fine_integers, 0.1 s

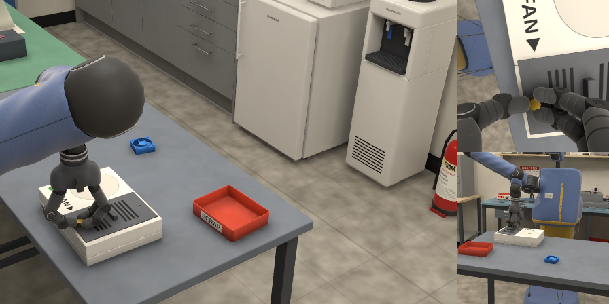R 543 -216 69, -1 -1 -100, 97 -24 -1, 3, tips 0 -15 158, 15 9 159, -15 11 160. Camera 14 -1387 1020, 55 66 -51, 79 -62 5
54294,-21647,6868,24743,19323,-181,295,0,-1541,15789,1517,950,15916,-1517,1058,15955

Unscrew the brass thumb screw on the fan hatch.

54325,-21635,6837,24752,19318,-174,0,0,-917,15464,1517,657,15721,-1517,554,15753
